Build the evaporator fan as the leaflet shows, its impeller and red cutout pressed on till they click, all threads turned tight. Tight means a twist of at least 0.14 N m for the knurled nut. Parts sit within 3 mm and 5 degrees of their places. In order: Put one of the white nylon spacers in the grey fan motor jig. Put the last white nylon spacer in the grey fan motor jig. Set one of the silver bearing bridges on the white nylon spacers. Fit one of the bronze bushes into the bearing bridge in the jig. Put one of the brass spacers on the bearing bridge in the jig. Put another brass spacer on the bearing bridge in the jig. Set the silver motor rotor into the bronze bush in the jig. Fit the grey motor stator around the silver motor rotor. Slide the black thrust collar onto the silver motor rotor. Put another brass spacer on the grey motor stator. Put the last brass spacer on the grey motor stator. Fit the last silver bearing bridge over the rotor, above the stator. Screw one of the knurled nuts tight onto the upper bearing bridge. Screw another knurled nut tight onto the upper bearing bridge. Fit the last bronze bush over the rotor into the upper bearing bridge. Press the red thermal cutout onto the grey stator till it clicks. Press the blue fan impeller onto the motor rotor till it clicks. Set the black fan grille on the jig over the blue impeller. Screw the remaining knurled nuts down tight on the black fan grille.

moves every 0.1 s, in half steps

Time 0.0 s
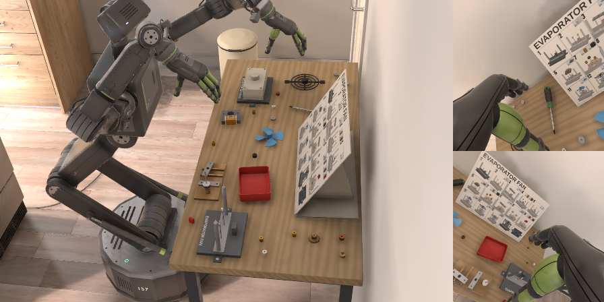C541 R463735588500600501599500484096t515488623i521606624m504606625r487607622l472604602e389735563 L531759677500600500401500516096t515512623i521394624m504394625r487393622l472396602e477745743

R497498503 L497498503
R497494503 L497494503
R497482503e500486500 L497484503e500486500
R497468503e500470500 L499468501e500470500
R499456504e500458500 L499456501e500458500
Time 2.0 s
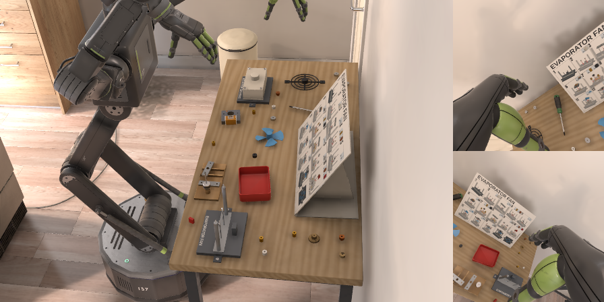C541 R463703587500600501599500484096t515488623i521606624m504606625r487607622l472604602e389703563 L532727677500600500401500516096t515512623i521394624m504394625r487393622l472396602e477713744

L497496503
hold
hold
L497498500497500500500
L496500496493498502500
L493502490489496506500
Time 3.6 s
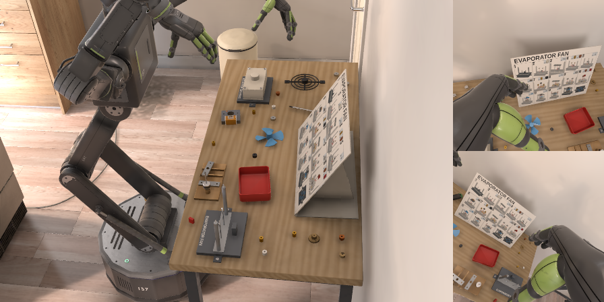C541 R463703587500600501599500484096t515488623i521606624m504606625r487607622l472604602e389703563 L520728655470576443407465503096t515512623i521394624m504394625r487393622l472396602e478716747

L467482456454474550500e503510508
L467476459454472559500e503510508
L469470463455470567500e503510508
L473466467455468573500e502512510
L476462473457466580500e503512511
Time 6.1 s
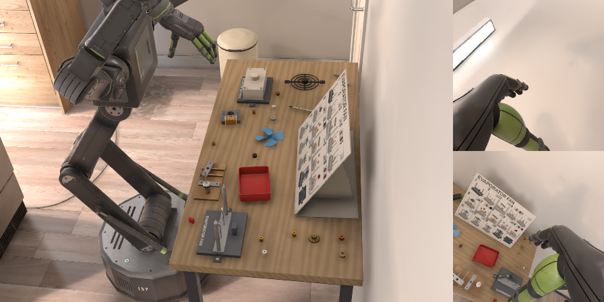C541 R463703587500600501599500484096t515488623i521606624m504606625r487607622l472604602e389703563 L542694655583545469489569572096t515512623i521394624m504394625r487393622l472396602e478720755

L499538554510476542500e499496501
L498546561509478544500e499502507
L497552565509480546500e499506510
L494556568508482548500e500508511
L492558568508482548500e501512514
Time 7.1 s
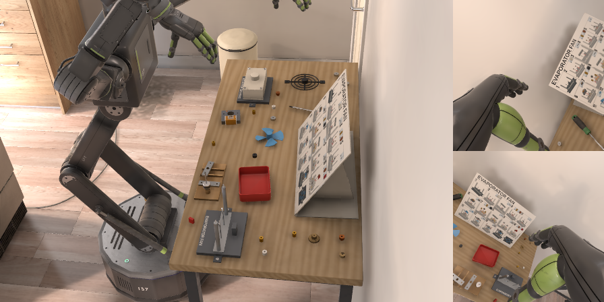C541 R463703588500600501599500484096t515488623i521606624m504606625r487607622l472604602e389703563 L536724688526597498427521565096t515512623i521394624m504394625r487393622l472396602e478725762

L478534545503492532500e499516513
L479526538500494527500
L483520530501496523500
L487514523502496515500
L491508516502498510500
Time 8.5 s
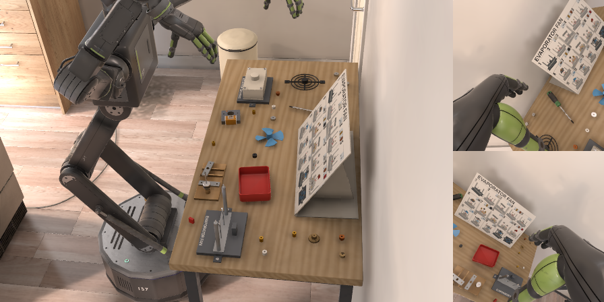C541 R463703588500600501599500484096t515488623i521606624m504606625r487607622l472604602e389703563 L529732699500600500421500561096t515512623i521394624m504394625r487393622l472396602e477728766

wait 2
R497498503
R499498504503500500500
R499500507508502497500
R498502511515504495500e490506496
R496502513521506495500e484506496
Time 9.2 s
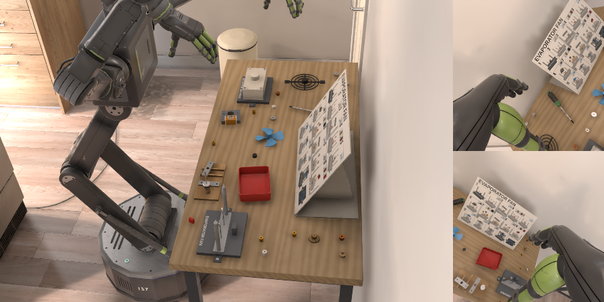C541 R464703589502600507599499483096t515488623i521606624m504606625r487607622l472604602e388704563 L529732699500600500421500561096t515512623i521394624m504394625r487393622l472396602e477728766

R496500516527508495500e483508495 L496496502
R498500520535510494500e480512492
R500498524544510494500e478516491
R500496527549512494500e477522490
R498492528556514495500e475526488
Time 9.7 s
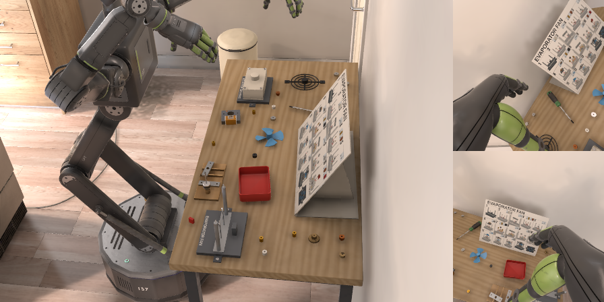C541 R464703596509591540597502474096t515488623i521606624m504606625r487607622l472604602e382708561 L529732699500600500420500561096t515512623i521394624m504394625r487393622l472396602e477728766

R498486531565514497500e474528487
R497478533574514500500e474532487
R497470530579514502500e474536487
R498462526589514506500e478542485
R499454518597514513500e482546484
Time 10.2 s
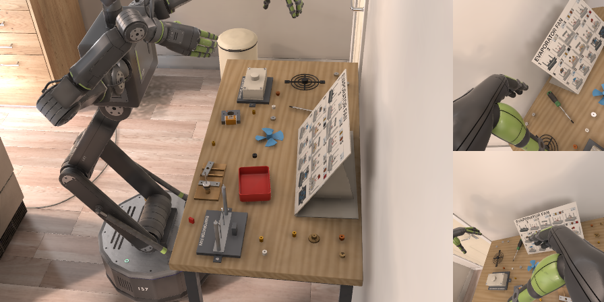C541 R465697604517551584593519469096t515488623i521606624m504606625r487607622l472604602e375717557 L529732699500600500421500561096t515512623i521394624m504394625r487393622l472396602e477728766

R500448508603510518500e484548485
R503444497609508524500e488550486
R506444484614504529500e494552486
R513448471619498536500e502554486
R522458458622490542500e509554487
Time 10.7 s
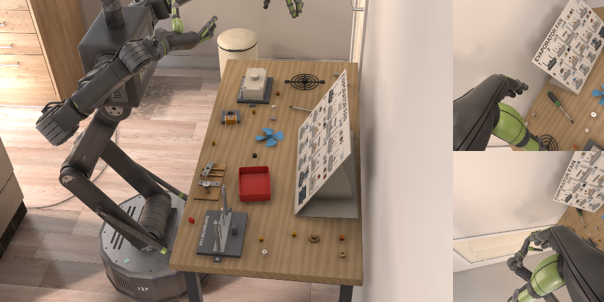C541 R467677602524451584581558510096t515488623i521606624m504606625r487607622l472604602e373731553 L529732699500600500421500561096t515512623i521394624m504394625r487393622l472396602e477728766

R533474449624484549500e516552488
R545490449624478554500e522552488
R556510451624474560500e529546489
R568530456622470563500e536544493
R578546460619470563500e542540495
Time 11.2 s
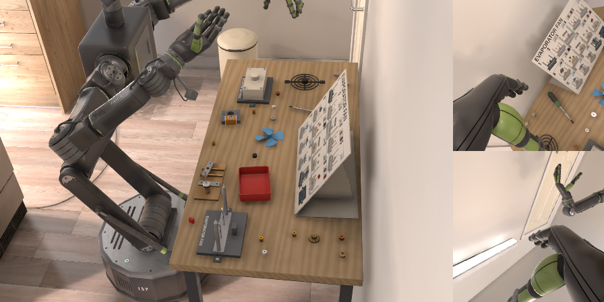C541 R482676585555416503542531585096t515488623i521606624m504606625r487607622l472604602e379744550 L529732699500600500420500561096t515512623i521394624m504394625r487393622l472396602e477728766

R585558461616474566500e547530497 Le500496500
R588570467610478566500
R583578481603482565500
R578590501595486565500
R567596521588488567500e554500503 Le500500497
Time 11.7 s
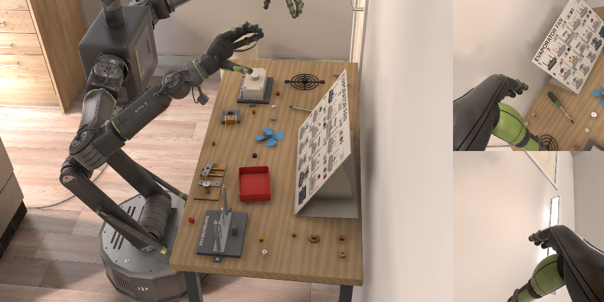C541 R507699576592485463528456586096t515488623i521606624m504606625r487607622l472604602e392749550 L529732699500600500420500561096t515512623i521394624m504394625r487393622l472396602e477728766

R555604540582490570500e553492505 Le501500496
R539598549572494569500e548482506 Le503502494
R523592549562500568500e544476508 L497498503e503502497
R513584539552506567500e540472510
R503572527542512563500e537468510
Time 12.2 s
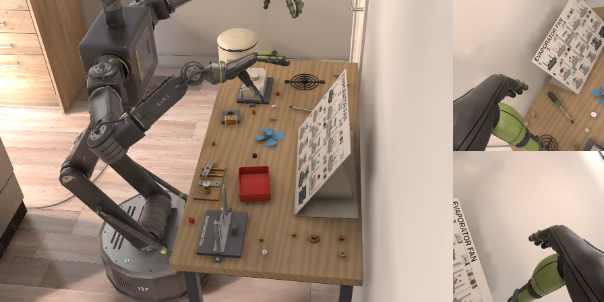C541 R517729588576563481562439549096t515488623i521606624m504606625r487607622l472604602e404744552 L529732699500600500421500561096t515512623i521394624m504394625r487393622l472396602e477728766

R493558513534516558500e532468510
R485546505529518554500e526466510
R477538501523518551500e523468510
R473528500518518546500e519472509
R470520500514518540500e517470511
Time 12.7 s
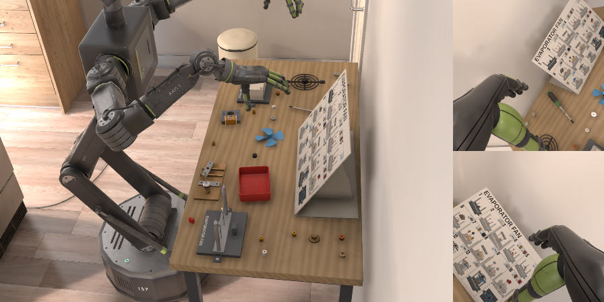C541 R512743590534594493592469524096t515488623i521606624m504606625r487607622l472604602e411736554 L529732699500600500421500561096t515512623i521394624m504394625r487393622l472396602e477728766

R469514501513518536500e513470509
R470508500510516531500e510472509
R472504501505512527500e510474509
R475500501504510522500e507482507
R480498501504508517500e506486505
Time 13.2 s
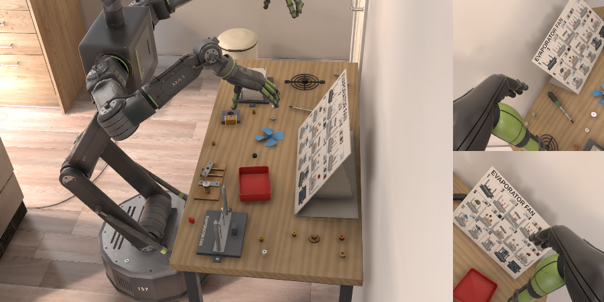C541 R503746590506600499599494509096t515488623i521606624m504606625r487607622l472604602e413729556 L529732699500600500421500561096t515512623i521394624m504394625r487393622l472396602e477728766

R486500501503506511500e504490504
R490498502502504507500
hold
hold
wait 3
R496496504
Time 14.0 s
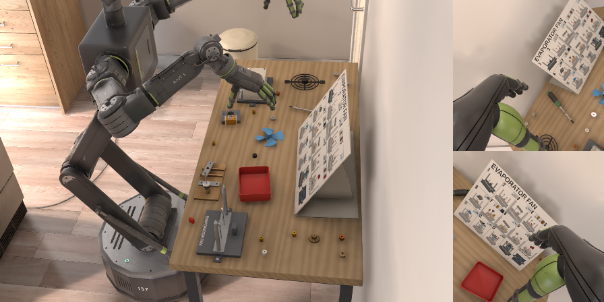C541 R501747590500600500600500505096t515488623i521606624m504606625r487607622l472604602e413728556 L529732699500600500421500561096t515512623i521394624m504394625r487393622l472396602e477728766

R496494504
hold
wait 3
Li501500500r500505501
R497498503 Lm501500500r500528499l501515506
Li502500500m502500500r501560477l505546502
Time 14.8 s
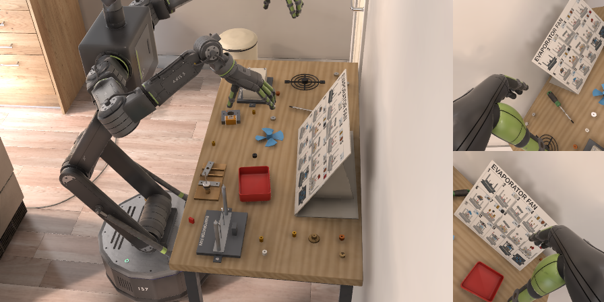C541 R501746590500600500600500505096t515488623i521606624m504606625r487607622l472604602e413727556 L529732699500600500421500561096t515512623i522395624m504394625r487403623l472399604e477728766

Lr502558452l507563477
Lr505533448l506547454
Lr503508468l504518458
Lr500500489l500500480
Ll501500496
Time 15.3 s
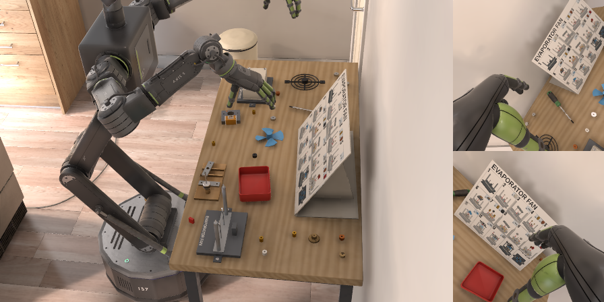C541 R501746590500600500600500505096t515488623i521606624m504606625r487607622l472604602e413727556 L529732699500600500420500561096t515512623i523394624m506394625r491460568l478462564e477728766

Lr499500498l501500497
Ri501500500r500495501 Ll501500498
Rm501500500r500472499l501485506 Lr500500499
Ri502500500m502500500r501440477l505454502 Ll500500499
Rr502442452l507437477
Rr505467448l506453454
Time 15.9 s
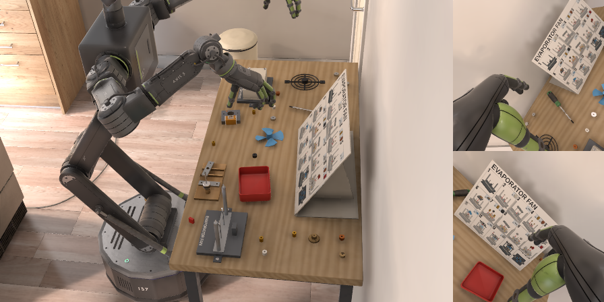C541 R501746590500600500600500505096t515488623i523605624m506606625r488548599l474557603e413727556 L529732699500600500421500561096t515512623i523394624m506394625r490460566l479461560e477728766

Rr503492468l504482458
Rr500499492l500499479
Rr500500498l501500496
Rr499501498l501501497 L496508502500496500500t500491501i501513501m500509500
L494532500500490500500t500488501i501515501m500512500
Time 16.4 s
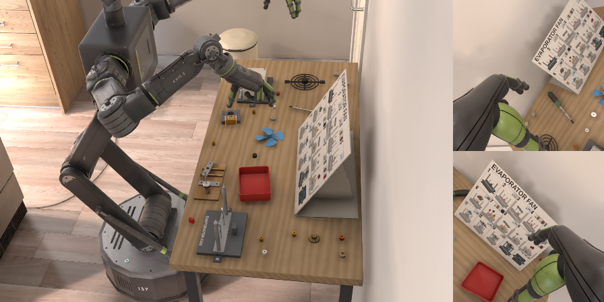C541 R501746590500600500600500505096t515488623i523606624m506606625r490540568l479538562e413727556 L529733699500600500420500560096t515510624i523398625m506396625r490460566l479461560e477729766

Rr500500498l500500499 L493558499500484500500t500487501i500513500m500512500
Rl500500499 L491582498499478501500t500488500i500511500m500512500
L490596496499474501500t500487500i500512500m500512500
L489602498500472500500t500488500i500512500m500512500
L488602495499472499500t500488500i500512500m500512500
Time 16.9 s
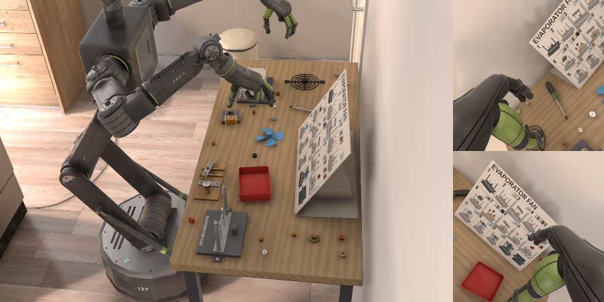C541 R501746590500600500600500505096t515488623i523606624m506606625r490540566l479539559e413727556 L527755698500600500409500542056t515489624i524420625m506416625r490460566l479461560e477740772

L488606495499472499500t500489500i500512500m501512500e496542513
L488606495499472501500t500490500i500505500m501512500
L489604498499470501500t500491500i500505500m500505500
L488604495500470500500t500497500m500505500
L488604495500472500500t500497500
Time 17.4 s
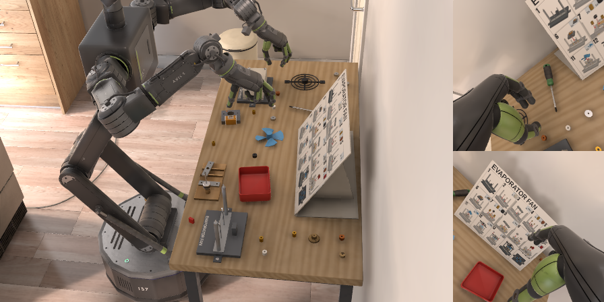C541 R501746590500600500600500505096t515488623i523606624m506606625r490540566l479539559e413728557 L525781696500600499402500518030t515476625i524431626m506430625r490460566l479461560e477753773

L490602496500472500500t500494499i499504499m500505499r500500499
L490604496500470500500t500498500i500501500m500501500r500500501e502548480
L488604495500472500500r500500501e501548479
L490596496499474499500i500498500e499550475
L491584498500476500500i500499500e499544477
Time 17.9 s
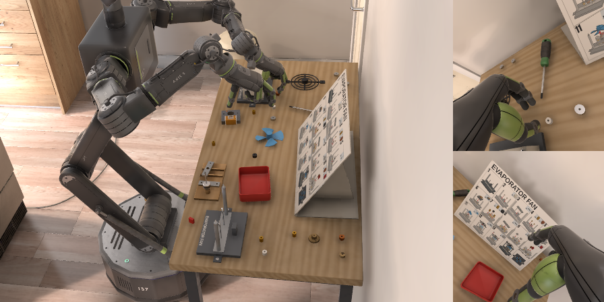C541 R501746590500600500600500505096t515488623i523606624m506606625r490540566l479539559e413727556 L522812694500600499401500490025t515473624i524433625m506433625r490460567l479461560e477766767

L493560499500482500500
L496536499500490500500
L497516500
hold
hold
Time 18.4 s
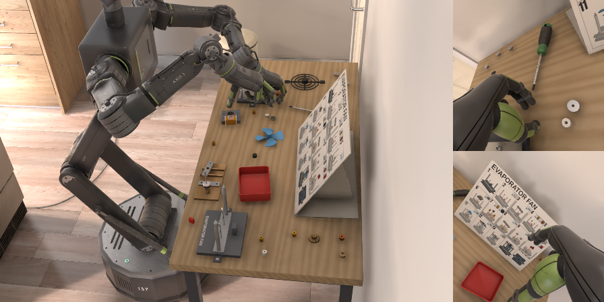C541 R501746590500600500600500505096t515488623i523606624m506606625r490540566l479539559e413728556 L522822694500600499402500481026t515473624i524433625m507433625r490460567l479461560e477771765

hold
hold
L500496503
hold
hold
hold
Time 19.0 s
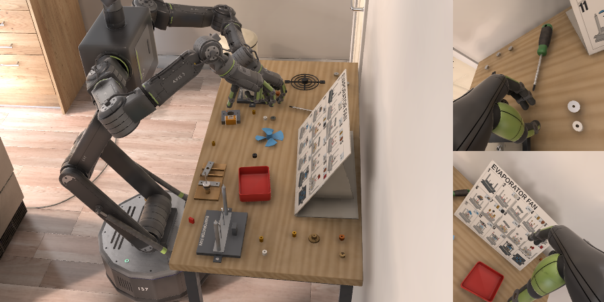C541 R501746590500600500600500505096t515488623i523606624m506606625r490540566l479539559e413728557 L522822694500600499402500481026t515473624i524433625m507433625r490460567l479461560e477771765

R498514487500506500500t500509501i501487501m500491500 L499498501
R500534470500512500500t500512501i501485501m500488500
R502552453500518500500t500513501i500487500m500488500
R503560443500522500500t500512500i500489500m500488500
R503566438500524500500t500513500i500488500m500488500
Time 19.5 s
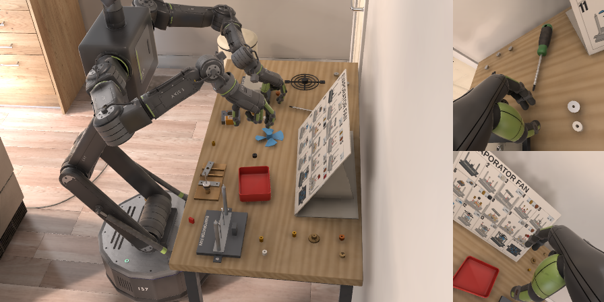C541 R502757580500600500600500493072t515502624i524588625m506592625r490540566l479539559e410733554 L522822694500600499402500481026t515473624i524433625m507433625r490460567l479461560e477771765

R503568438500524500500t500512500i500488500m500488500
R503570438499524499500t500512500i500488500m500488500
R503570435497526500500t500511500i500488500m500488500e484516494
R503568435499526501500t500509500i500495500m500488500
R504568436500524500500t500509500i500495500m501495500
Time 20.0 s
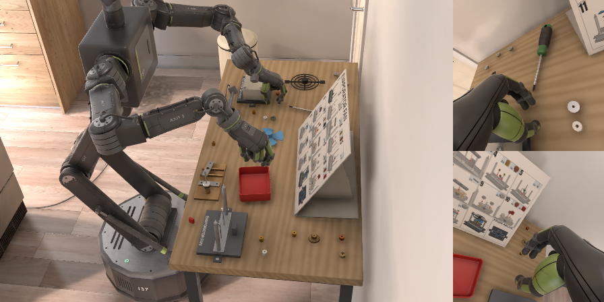C541 R503778561499600500595501468034t515521624i524570625m506571625r490540566l479539559e405738552 L522822694500600499402500481026t515473624i524433625m507433625r490460567l479461560e477771765

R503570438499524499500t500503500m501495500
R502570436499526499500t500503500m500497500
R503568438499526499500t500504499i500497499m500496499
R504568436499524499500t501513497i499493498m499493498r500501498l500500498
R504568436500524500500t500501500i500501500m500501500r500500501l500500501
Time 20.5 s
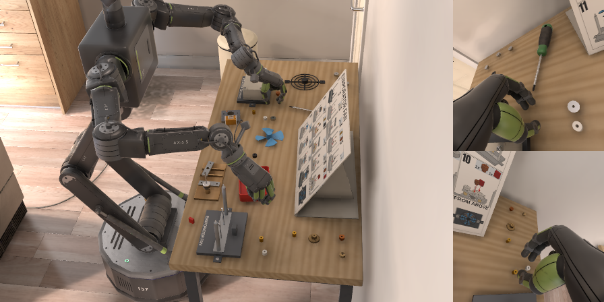C541 R504796544500600500586500449021t515529624i524565625m506565625r490540565l479539559e406744552 L522822694500600499402500481026t515473624i524433625m507433625r490460567l479461560e477771765

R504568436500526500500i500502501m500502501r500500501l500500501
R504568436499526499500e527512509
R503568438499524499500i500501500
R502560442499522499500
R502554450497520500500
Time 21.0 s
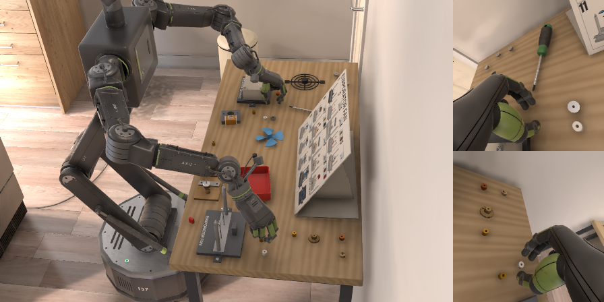C541 R505815527500600501572501431025t515527624i524567625m506567625r490540566l478539560e413748554 L522822694500600499402500481026t515473624i524433625m507433625r490460567l479461560e477771765

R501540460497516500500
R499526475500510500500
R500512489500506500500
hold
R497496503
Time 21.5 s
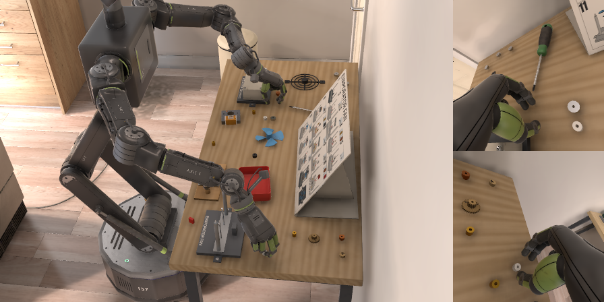C541 R506822520499600500566501425025t515527624i524567625m506567625r490540566l478539560e417751555 L522822694500600499402500481026t515473624i524433625m507433625r490460567l479461560e477771765

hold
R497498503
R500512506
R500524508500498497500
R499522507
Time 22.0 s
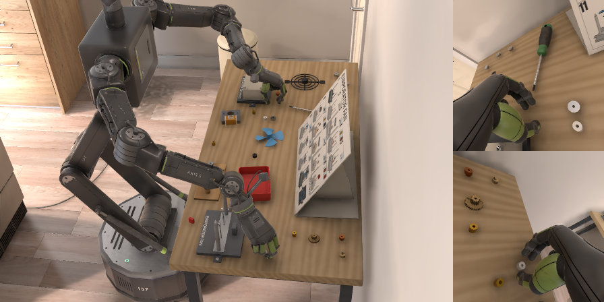C541 R506825521500600500566500425025t515527624i524567625m506567625r490540566l478539560e418752556 L522822694500600499402500481026t515473624i524433625m507433625r490460567l479461560e477771765

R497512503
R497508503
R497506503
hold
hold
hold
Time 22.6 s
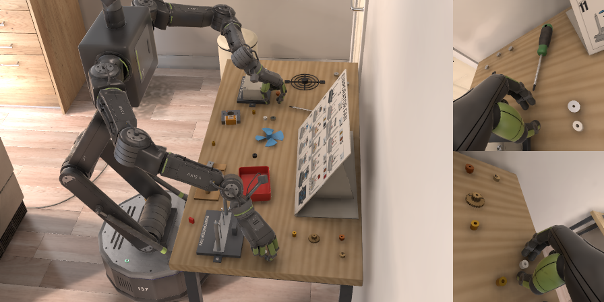C541 R506828521501600500566500425025t515527624i524567625m506567625r490540566l478539560e418754556 L522822694500600499402500481026t515473624i524433625m507433625r490460567l479461560e477771765

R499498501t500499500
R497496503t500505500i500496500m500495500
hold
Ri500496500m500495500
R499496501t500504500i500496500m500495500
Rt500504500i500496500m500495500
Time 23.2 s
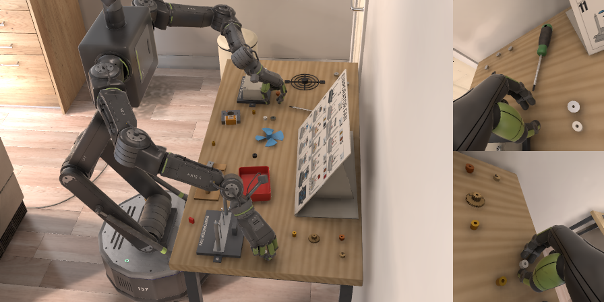C541 R506828521500600500566500425015t515532624i524562625m506561625r490540566l478539560e418753556 L522822694500600499402500481026t515473624i524433625m507433625r490460567l479461560e477771765

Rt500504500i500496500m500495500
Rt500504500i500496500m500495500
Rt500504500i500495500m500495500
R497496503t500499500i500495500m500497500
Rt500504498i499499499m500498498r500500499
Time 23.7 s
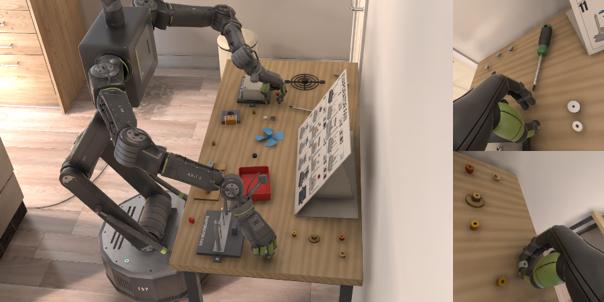C541 R506828521500600500566500425007t515534625i524558626m506555626r490540566l478539560e418753556 L522822694500600499402500481026t515473624i524433625m507433625r490460567l479461560e477771765

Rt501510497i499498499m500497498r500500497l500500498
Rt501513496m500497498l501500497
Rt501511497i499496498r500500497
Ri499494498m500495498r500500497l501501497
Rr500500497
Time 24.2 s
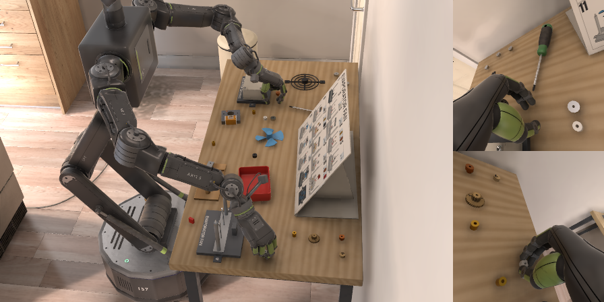C541 R506828521500600500566500425005t516537624i524558625m507555625r490540562l479539556e418753556 L522822694500600499402500481026t515473624i524433625m507433625r490460567l479461560e477771765

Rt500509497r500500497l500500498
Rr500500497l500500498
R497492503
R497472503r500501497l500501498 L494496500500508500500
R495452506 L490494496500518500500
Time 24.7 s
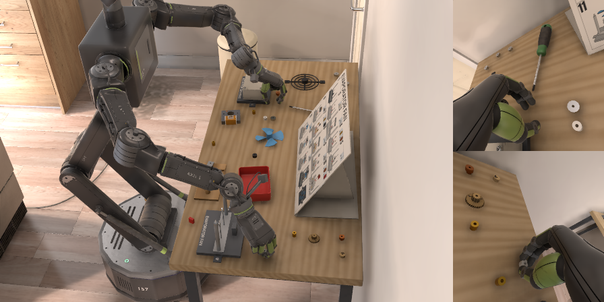C541 R506826521500600500566500425005t516536624i524558625m507555625r491540558l479540553e417753555 L522822693500600500401499483026t515473624i524433625m507433625r490460567l479461560e476771765

R488448513500490500500e480478490 L487492493499526499500
R481460518499478501500r499501499l500501498e470480489 L486492492499532499500
R474468522500470500500 L486492492500536500500
R469474528500464500500 L487492491499538501500
R467476530500462500500t499509497r500502499 L487492488499538501500
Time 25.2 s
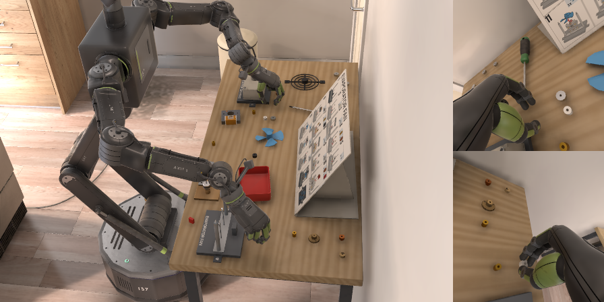C541 R502816525500600500578500438005t516536624i524558625m507555625r490542556l478542551e406748552 L519820691500600499400500509026t515473624i524433625m507433625r490460567l479461560e475769770

R467474530500462500500 L487490482500538500500
R467474530500462500500 L489488474499538499500
R466474531500462500500 L491488465499538499500e507488493
R464476530501462501500 L493494466500538500500e509484490
R466474528501462501500 L495500473500538500500e507488493
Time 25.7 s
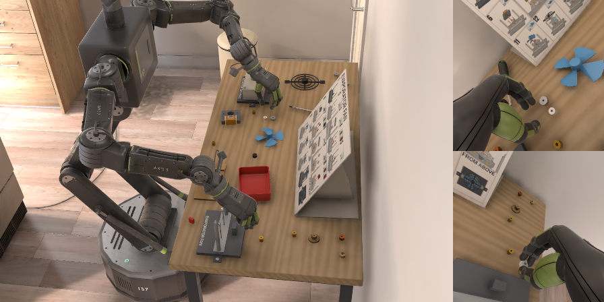C541 R492810533500600500596500472005t515536624i524558625m507555625r490543556l478542551e394748550 L516818683499600500412500547026t515473624i524433625m507433625r490460567l479461560e475766771

R467474530500462500500 L497502486500536500500e500496503
R466474531500462500500 L497500494499536499500e497498506
R466474531500462500500 L497500500499538499500
R467474530500462500500 L497500500500538500500
R466476528501462501500 L497502497500536500500
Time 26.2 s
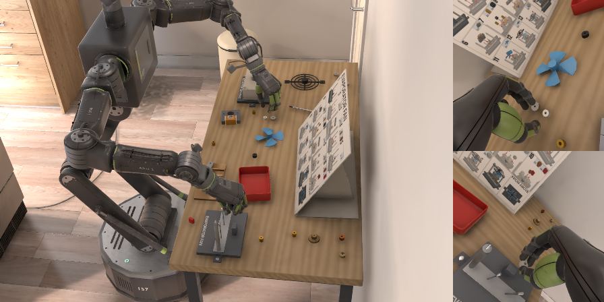C541 R483804541500600500600500507005t515536624i524558625m507555625r490543556l478542551e385748550 L516819680499600500433500575026t515473624i524433625m507433625r490460567l479461560e475764772

R469478528501462501500 L497502497500538500500
R473484524500464500500 L496502499500538500500
R477492519500468500500 L497500500499538499500r500500499
R481508515500480500500 L497500500499538499500
R486520512 L497502500500538500500
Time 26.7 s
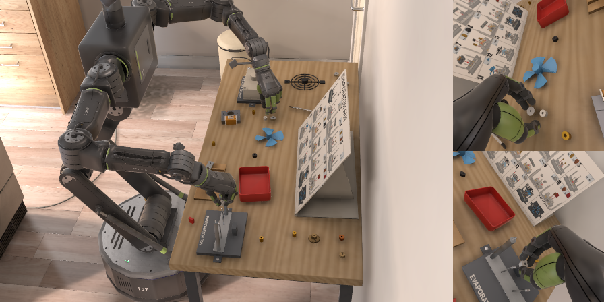C541 R477801546500600500593500536005t515536624i524558625m507555625r490543556l478542551e381748550 L515820679500600499463500593026t515473624i524433625m507433625r490460566l479461560e475764772

R493516507 L496502499500538500500
L496502499500538500500
L497502500500538500500
L496504499500538500500
L496504499499538499500
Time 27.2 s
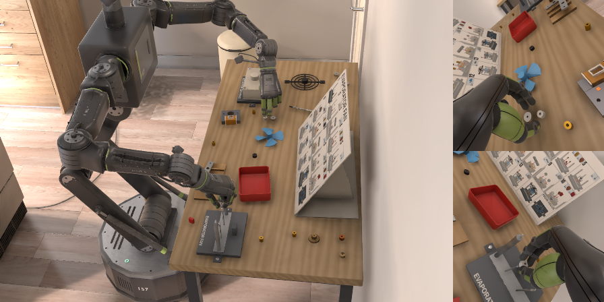C541 R476804547500600500593500536005t515536624i524558625m507555625r490543556l478542551e381748550 L515821679499600500494500600026t515473624i524433625m507433625r490460566l479461560e477767767

R497496503 L497502500499538499500
L497502500500536500500
L496502499501530499500
L496502502501524499500
L497500503500518500500e506496484
